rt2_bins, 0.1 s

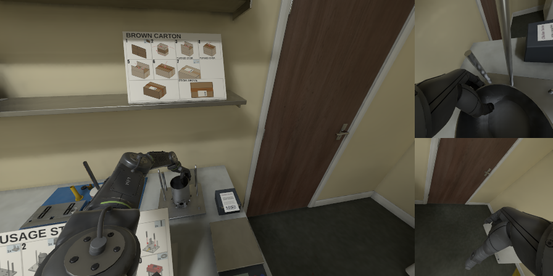R 493 -269 460, 0 0 -100, 100 0 0, 56, tips 13 -9 104, 13 84 106, 5 37 62, -9 33 56, -18 32 50. L 485 576 99, -19 -24 -95, -97 -13 23, 24, tips 13 -21 104, 18 -57 105, 3 -58 105, -10 -58 102, -23 -60 92. Base. Head 43 29. Camera 121 63 743, 64 59 -48, 68 -74 0

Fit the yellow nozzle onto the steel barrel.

0 128 128 128 128 128 128 126 128 130 128 128 127 128 128 128 128 128 128 128 128 128 128 128 128 141 128 128 128 180 128 128 128 128 128 128 128 128 128 128 128 128 128 128 128 128 128 128 128 128
